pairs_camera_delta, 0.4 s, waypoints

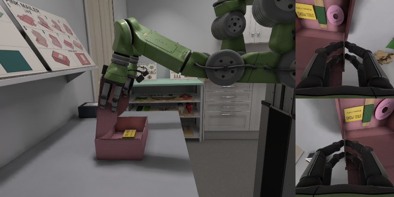R -116 -22 858, -28 93 24, -17 20 -96, 0, tips 18 -6 146, 18 7 146, -18 7 146, -18 -5 146. L -133 28 635, -28 94 21, 2 23 -97, 0, tips 19 4 146, 18 -8 146, -18 -7 146, -18 5 146. Base. Camera 1215, -4 -98 -22

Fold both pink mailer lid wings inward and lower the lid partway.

R: position x=+44 y=+33 z=+4 rotation rx=+2.3 ry=-6.5 rz=+23.0 thumb thumb_x=+0 thumb_y=+22 thumb_z=-13 index index_x=+0 index_y=-33 index_z=-22 middle middle_x=+0 middle_y=-32 middle_z=-21 ring ring_x=+0 ring_y=+33 ring_z=-22 | L: position x=+44 y=+34 z=+3 rotation rx=+1.5 ry=-4.2 rz=+24.0 grip=+1 thumb thumb_x=+0 thumb_y=-23 thumb_z=-14 index index_x=+0 index_y=+32 index_z=-20 middle middle_x=+0 middle_y=+35 middle_z=-23 ring ring_x=+0 ring_y=-32 ring_z=-21 | base forward=+0 left=+0 turn_left=+0.0
